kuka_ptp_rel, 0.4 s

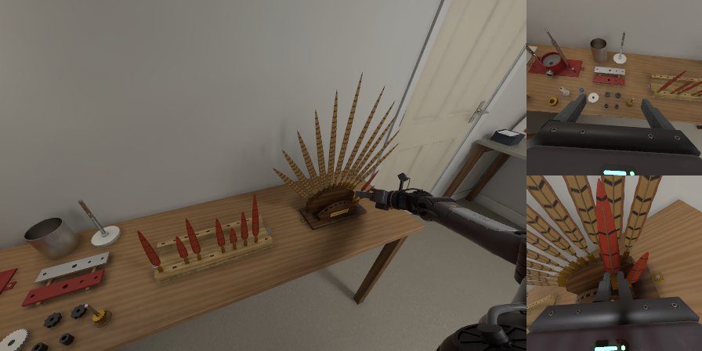R joints 32 78 -56 56 -4 38 -72, 580 -627 105, 86 25 -44, 0 -87 -50, 11. L joints 118 117 -79 138 -81 2 112, 387 417 327, 71 0 -70, 0 -100 0, 100. Torso joints 698. Base. Head -20 35. Camera 136 -31 646, 77 -28 -58, -34 -94 0

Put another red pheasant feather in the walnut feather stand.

R: PTP_REL {A1 -0.30, A2 0.26, A3 0.09, A4 0.65, A5 0.29, A6 -0.38, A7 0.28}
R: GRIP(7.1)
